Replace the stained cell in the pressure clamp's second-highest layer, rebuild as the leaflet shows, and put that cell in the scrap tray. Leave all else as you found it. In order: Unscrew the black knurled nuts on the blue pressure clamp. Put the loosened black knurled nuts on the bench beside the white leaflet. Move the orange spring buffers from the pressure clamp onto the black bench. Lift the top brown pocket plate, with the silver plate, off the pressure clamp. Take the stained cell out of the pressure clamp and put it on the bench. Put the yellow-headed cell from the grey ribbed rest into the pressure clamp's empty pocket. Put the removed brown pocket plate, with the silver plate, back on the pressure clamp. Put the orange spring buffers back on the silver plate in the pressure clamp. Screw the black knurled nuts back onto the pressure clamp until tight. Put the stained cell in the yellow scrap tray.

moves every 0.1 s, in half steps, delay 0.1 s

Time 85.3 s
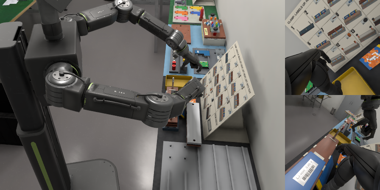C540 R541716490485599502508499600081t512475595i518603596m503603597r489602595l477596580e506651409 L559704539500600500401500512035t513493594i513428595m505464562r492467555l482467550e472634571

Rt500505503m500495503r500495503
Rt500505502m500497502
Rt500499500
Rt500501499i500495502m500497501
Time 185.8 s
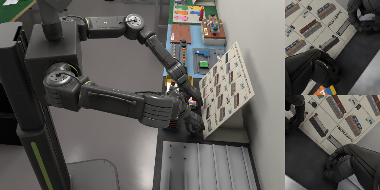C540 R551721454500600500599500488025t513521604i520557605m505558605r492534553l482533548e504638395 L556722492500600500407500536024t513479604i520441605m505442605r492466553l483467548e485643547

R484358507r500500498l500500498e488420477 L488360511500498500500r500500498l500500498e485416532
R457364519e487424484 L472364532499492502500r500500498l500500498e474412548
R427382531m499492498r500500498l500500498e487420500 L455380556499486502500
R399416542e491414524 L435412584499480502500r500500498l500500498
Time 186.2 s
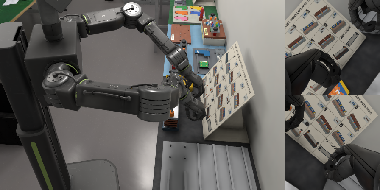C540 R549701455500600500599500488024t513521604i521557605m506558605r492534551l482533546e502627391 L555702493500600500406500535024t513479604i520442605m505442605r492466551l483467546e483631552

R386448547r500500498l500500498e495414545 L420444603500474500500
R397474543e497428554 L416472612500472500500
R417490533e499444553 L415488609500472503500r500499499l500499499
R448498520r500501499l500501499e500464538 L430496590500478503500
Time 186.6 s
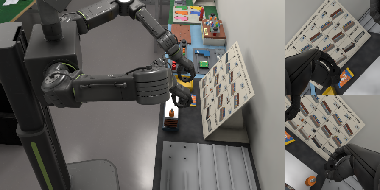C540 R533690461501600501599499488024t513521604i520557605m505558605r492534549l482533544e501614395 L544690507501600500403501524024t513479604i520442605m505443605r492466549l482467544e474622567

L446500567500482503500
L468500541
Lr499499499l500499499
Rr499501499l500501500
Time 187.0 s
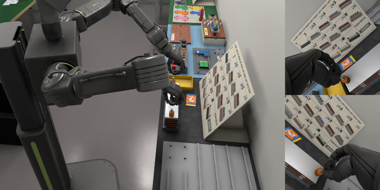C540 R527690464500600500599500488024t513521604i520557605m505557605r492535548l482534543e501609400 L535690519500600500401500513024t513479604i520442605m505443605r492465548l482466543e465621577

hold
hold
hold
R498502499 L496502499
R498506499 L497506500
